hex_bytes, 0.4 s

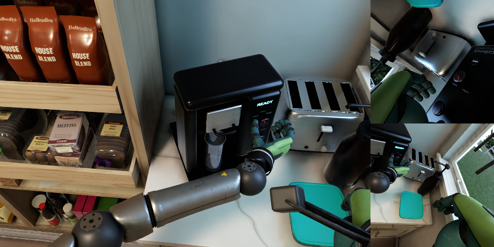R 206 418 147, 0 100 0, 57 0 82, 96, tips 15 -12 123, 21 106 124, 4 106 125, -13 107 122, -28 104 102. L 207 614 527, -4 0 100, -92 -40 -4, 50, tips 15 -14 124, 21 -80 125, 4 -79 125, -12 -80 122, -27 -81 110. Camera 857, -2 75 66, 100 3 0

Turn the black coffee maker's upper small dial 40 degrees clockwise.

8018008008008008000008008008008008008008008008008008008008008008008038074FC8008008005E78008008008008008008008008008008008007F17D6801
